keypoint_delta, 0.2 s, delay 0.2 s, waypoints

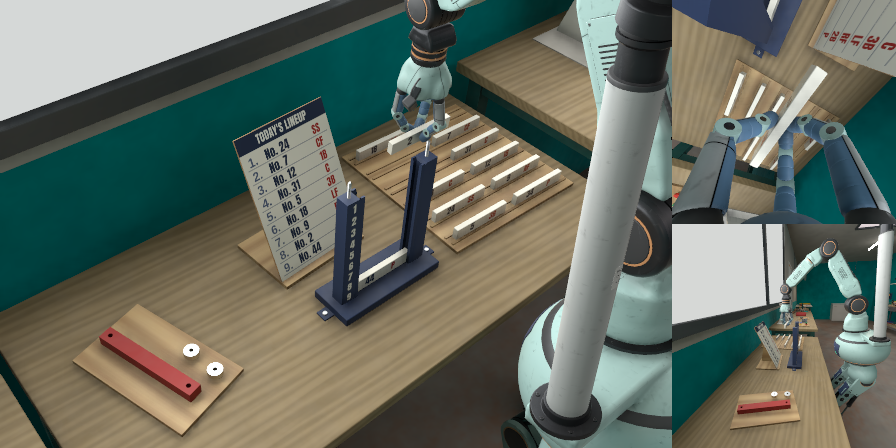R 176 813 1107, 0 100 1, -62 -1 78, 7, tips 0 -16 146, 6 7 144, -7 7 143. Base. Camera 1036, 2 69 72, 100 -3 0

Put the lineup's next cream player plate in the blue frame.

R477428428497500503507501491t500512494i492491494m506493495 B499500500
